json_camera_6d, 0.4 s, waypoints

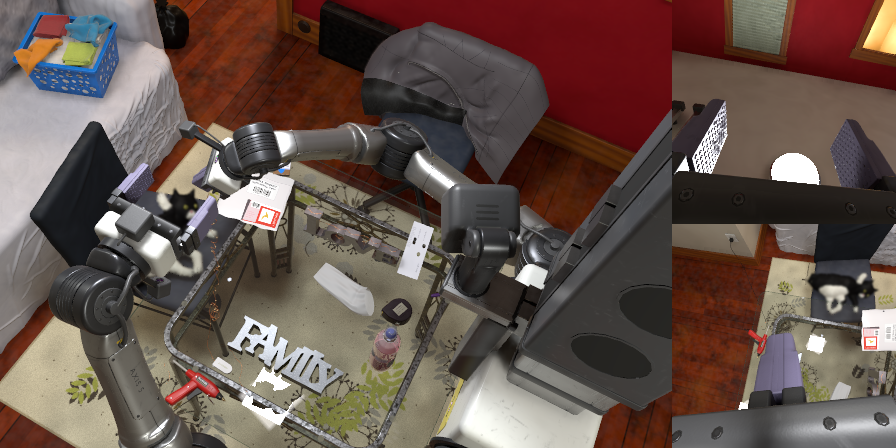R -255 -81 1209, -68 29 67, 13 -85 51, 0. L -212 -39 830, 46 -75 47, -88 -43 19, 94. Base. Camera 2482, 6 -51 -86
{"right": {"position": [-0.255, -0.081, 1.209], "rotation": [-0.722, -0.435, -0.539, 0.133, -0.851, 0.508], "gripper": 0.000}, "left": {"position": [-0.212, -0.039, 0.830], "rotation": [-0.056, 0.504, 0.862, -0.884, -0.427, 0.192], "gripper": 0.094}, "base": [0.000, 0.000, 0.000]}

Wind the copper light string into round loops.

{"right": {"position": [-0.253, -0.099, 1.179], "rotation": [-0.723, -0.435, -0.536, 0.131, -0.849, 0.512], "gripper": 0.000}, "left": {"position": [-0.210, -0.057, 0.800], "rotation": [-0.057, 0.504, 0.862, -0.884, -0.427, 0.191], "gripper": 0.094}, "base": [0.000, 0.000, 0.000]}
